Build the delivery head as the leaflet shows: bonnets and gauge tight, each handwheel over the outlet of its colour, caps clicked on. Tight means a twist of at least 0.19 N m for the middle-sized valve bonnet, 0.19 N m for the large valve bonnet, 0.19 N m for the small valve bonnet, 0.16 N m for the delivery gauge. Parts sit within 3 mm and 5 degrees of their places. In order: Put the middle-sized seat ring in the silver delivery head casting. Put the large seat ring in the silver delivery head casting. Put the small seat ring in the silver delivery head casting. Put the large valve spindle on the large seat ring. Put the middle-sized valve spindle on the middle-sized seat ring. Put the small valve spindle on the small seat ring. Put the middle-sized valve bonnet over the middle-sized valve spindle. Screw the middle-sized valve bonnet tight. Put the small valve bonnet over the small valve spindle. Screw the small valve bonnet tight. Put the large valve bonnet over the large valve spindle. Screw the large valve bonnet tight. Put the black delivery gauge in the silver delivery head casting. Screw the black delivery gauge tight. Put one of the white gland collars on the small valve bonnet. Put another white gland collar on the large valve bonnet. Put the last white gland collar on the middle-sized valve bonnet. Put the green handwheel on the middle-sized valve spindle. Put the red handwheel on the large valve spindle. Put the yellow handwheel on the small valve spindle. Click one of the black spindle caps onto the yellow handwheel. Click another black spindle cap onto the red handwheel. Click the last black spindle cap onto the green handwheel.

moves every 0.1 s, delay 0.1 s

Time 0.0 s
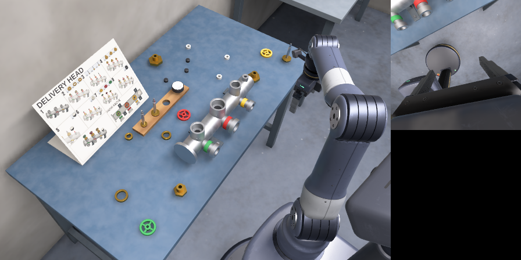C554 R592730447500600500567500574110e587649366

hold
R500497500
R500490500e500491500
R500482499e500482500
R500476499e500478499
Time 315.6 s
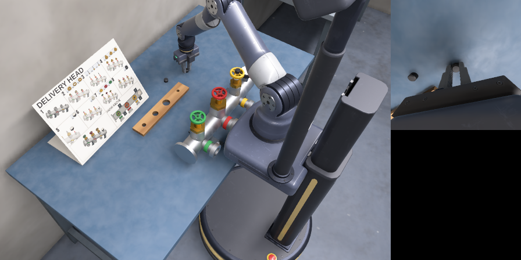C554 R493803555500600500580500560018e525680511

R507467483500498500500
R511464473500497500500
R513465467500497500500
R514466463499496500500
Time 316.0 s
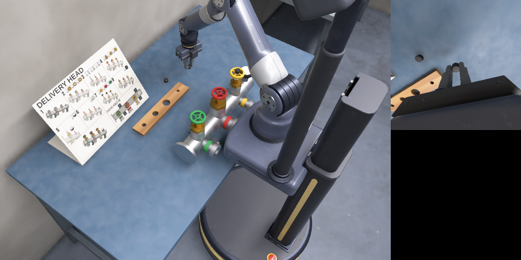C554 R496789546499600500578500562018e529668505

R515469461499496499500
R516470461500495499500
R516470460500495500500
R517470460499495500500
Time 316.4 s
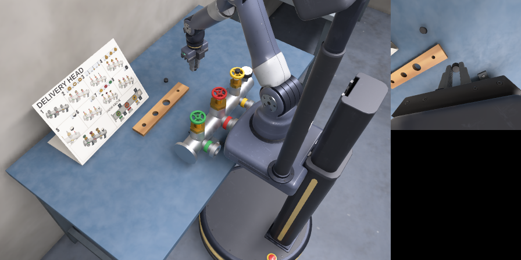C554 R502776530500600501574500568018e536653491

R517470460499495500500
R516471460499495500500
R516472460499495500500
R516471460500495499500
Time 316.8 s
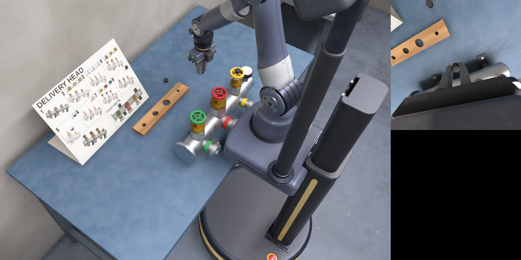C554 R510763512500600500568500573018e546641476

R516471461500496499500
R516471460499496500500
R516472460499496500500
R516474461499496500500
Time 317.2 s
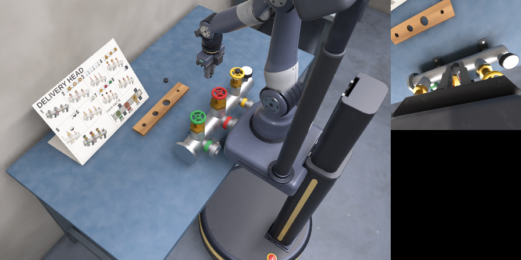C554 R517751495500600500564500577018e560633458

R515478463499496500500
R513483466499497500500
R511493472
R508502480500499500500
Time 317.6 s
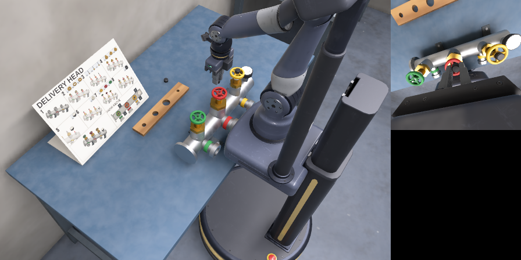C554 R523742479499600500560500580018e577631444

R504508489
R501510496
R500507500
R500503501
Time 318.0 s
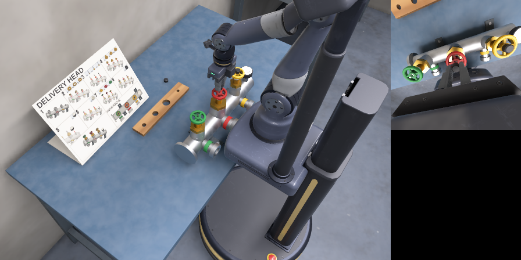C554 R524745475500600500559500581018e580631442

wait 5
R500500501
hold
R500500501
hold
hold
R500501500
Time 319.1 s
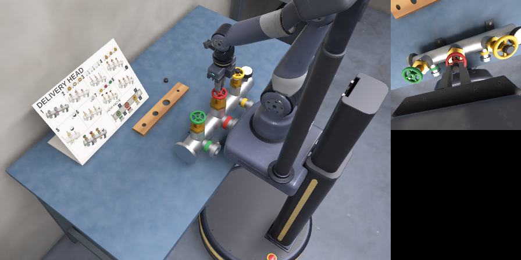C554 R524746475500600500559500581018e579631443

R501504501
R501505501
R501505500
R501505500
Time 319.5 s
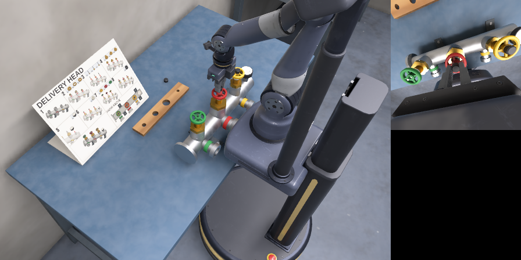C554 R524748475500600500559500581018e578631444

R500504501
R500504501
R500504500
R500505500
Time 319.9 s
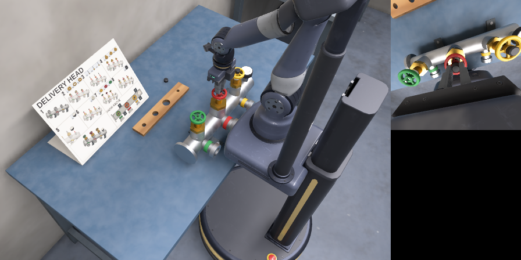C554 R525750475500600500559500581018e576631445

R500505500
R501505500
R500506501
R500500501
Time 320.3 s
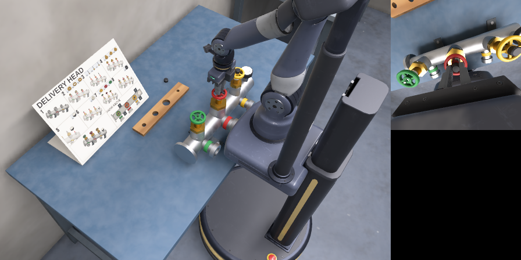C554 R525751475499600500559500581018e575631445

hold
hold
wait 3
R500500501500500500515
R500500501500500500514
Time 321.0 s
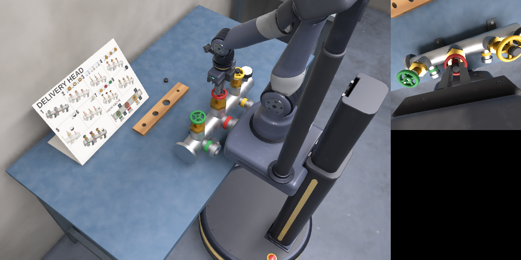C554 R525750475500600500559500581019e575631445

hold
hold
R500497500
R499486502
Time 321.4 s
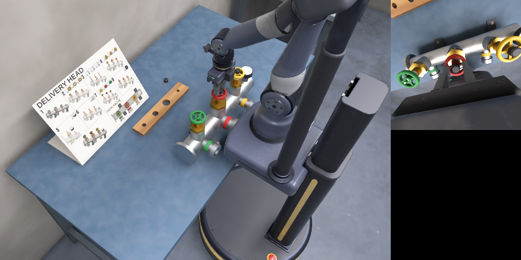C554 R524751475500600500559500581032e575631445

R494480508500500500508
R483490521
R472504532500501499500
R467516537
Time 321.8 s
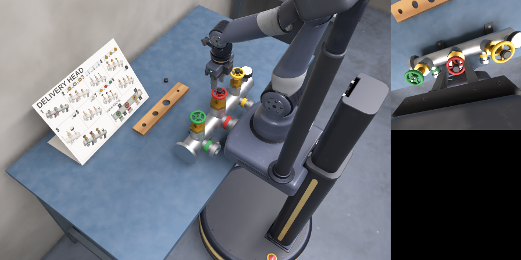C554 R521745479499600500559500581040e575631445

R468521537500501500500
R469524537500502501500
R470525536500502501500
R469526536500502500500
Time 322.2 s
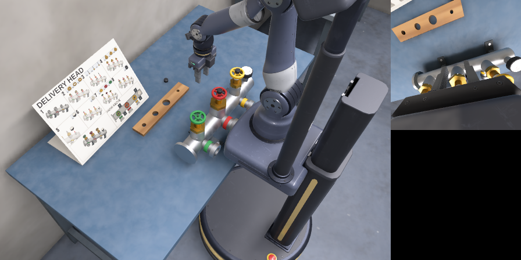C554 R507753495500600499561500579040e554634461

R469525535
R470525535501501501500
R470525536501502501500
R470525535
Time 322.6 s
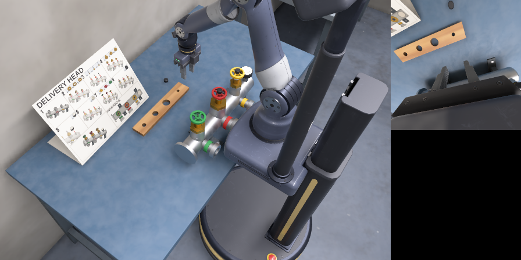C554 R493765511501600499563500578040e537644476

R470526535500502500500
R470528535
R471529533501501501500
R475528528501501501500
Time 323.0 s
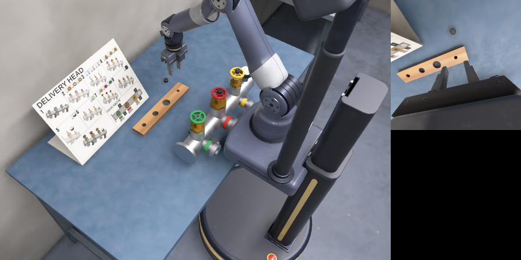C554 R479776526501600499565500576040e524658488

R479527525
R485525518
R491523511501501500500
R496518505
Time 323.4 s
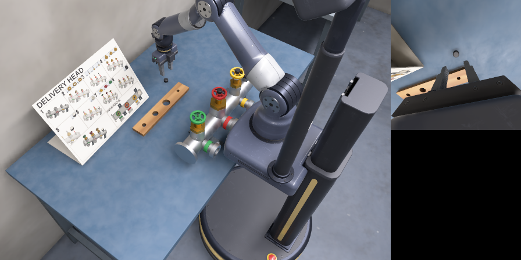C554 R470788537501600499565500576040e516672497

R499512501
R501506500500500501500
hold
hold
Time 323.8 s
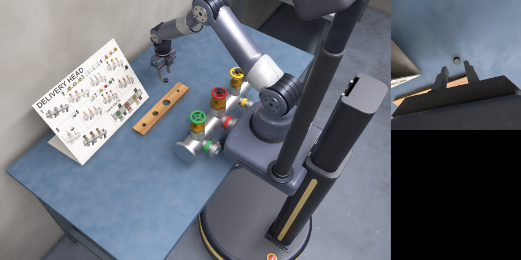C554 R469795538501600499566500575040e514677499

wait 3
R501499499
hold
R501499499
hold
hold
R502508500
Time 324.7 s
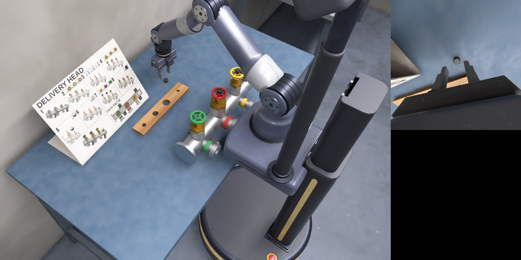C554 R469795538500600499566500575040e514677499

R502516501
R502518501
R501516500
R501512500
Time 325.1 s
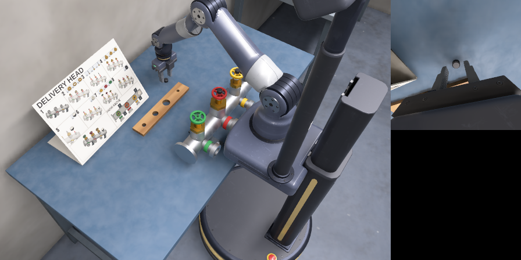C554 R469801538500600499566500575040e513680500

R501509499
hold
R500501500
R500499500500500500460
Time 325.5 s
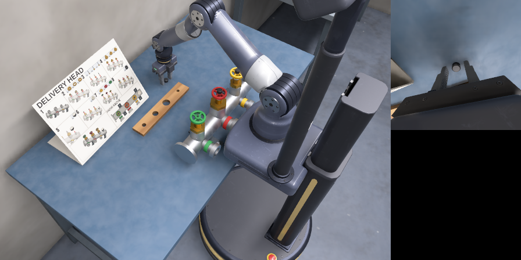C554 R469804538500600499566500575040e512683501

hold
hold
hold
hold
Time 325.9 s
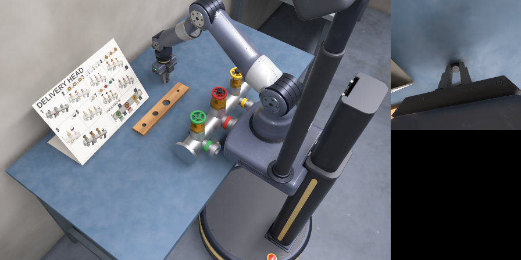C554 R469804538501600499566500575019e512683501

hold
R501498499
R502487497500499500500
R504475493500498500500
R507468483500496500500
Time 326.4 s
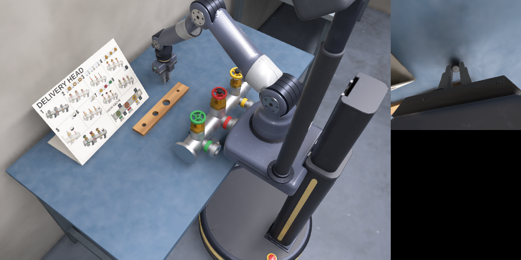C554 R469801538500600500565500576019e512681500

R511467472500494500500
R514466465500492500500
R515468461500491500500
R516471460499490500500
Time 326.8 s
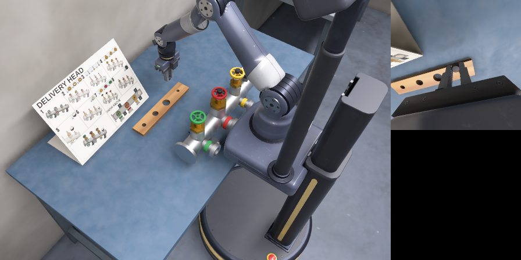C554 R474787525500600500558500582019e517667492

R516472459499490500500
R517472458499490500500
R516473458500489499500
R516474459500489499500
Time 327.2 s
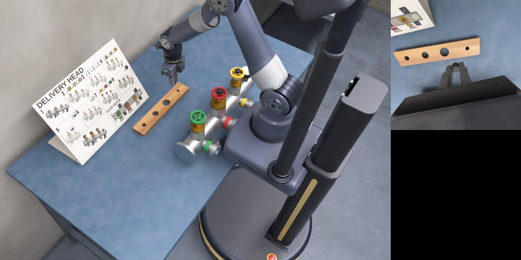C554 R481775507500600500544500590019e525652479

R516473458499489500500
R516474459499489500500
R517474459499489500500
R516474459499489500500
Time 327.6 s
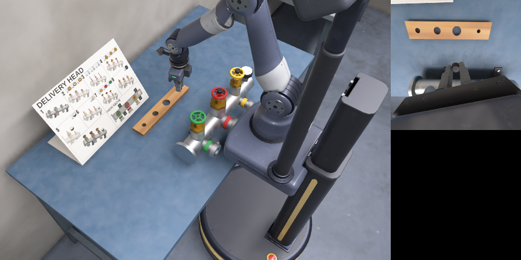C554 R488763489500600500528500596019e536642466

R516473459500489500500
R516474460500490499500
R516474460499490499500
R515475459499491500500
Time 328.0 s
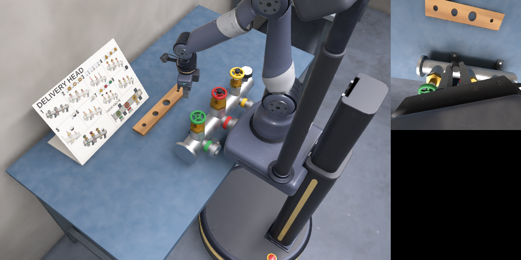C554 R495752471500600501513499599019e550634454

R515477459499491500500
R515481461499492500500
R514486465499494500500
R511495471499496500500
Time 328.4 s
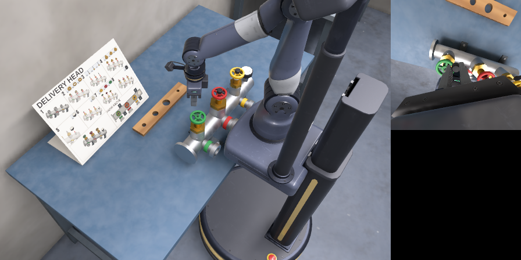C554 R502743453500600500500500600019e566631447

R507504479
R503509489
R502510497
R501507500500499500500
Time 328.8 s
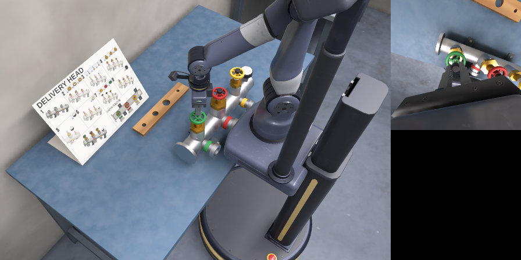C554 R504745446500600500498500600019e569631446

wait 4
R500500501
hold
R500500501
R500500501
hold
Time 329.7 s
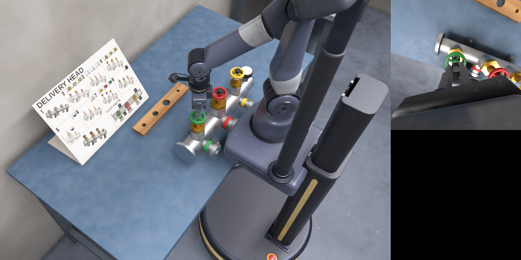C554 R504746446500600500497500600019e568631446

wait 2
R501502501
R501504500
R501505500
R501505500
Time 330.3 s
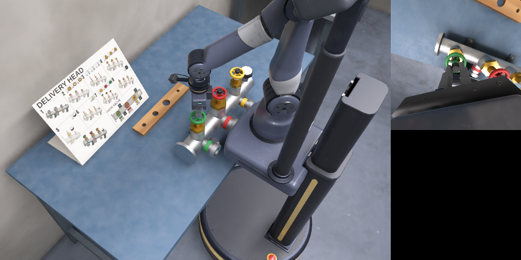C554 R504747446500600500497500600019e567631446

R501505501
R500504501
R500504501
R501505500
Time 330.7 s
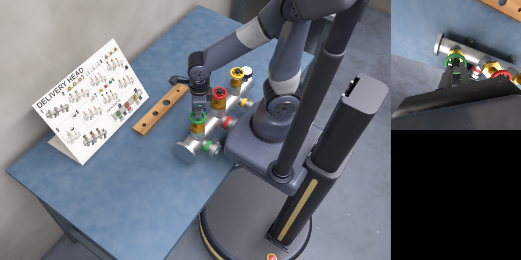C554 R504749446500600500497500600019e565632446

R501505500
R500504501
R500505501
R500507501
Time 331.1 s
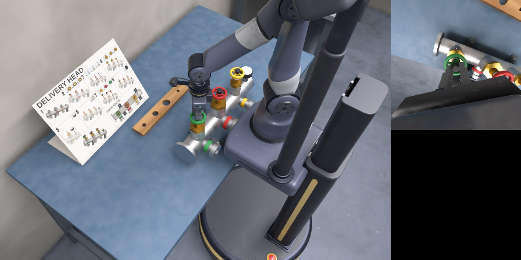C554 R505751446500600500497500600019e563632446

R500500501
hold
hold
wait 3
R500500500500500500514
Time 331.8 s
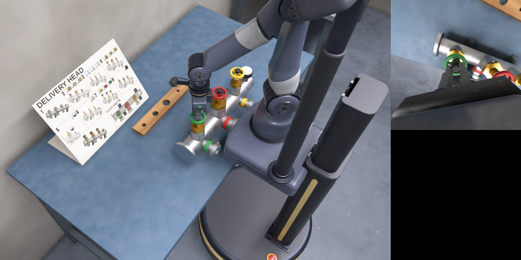C554 R504751446500600500497500600019e563632446

R500500500500500500513
hold
hold
R500495501
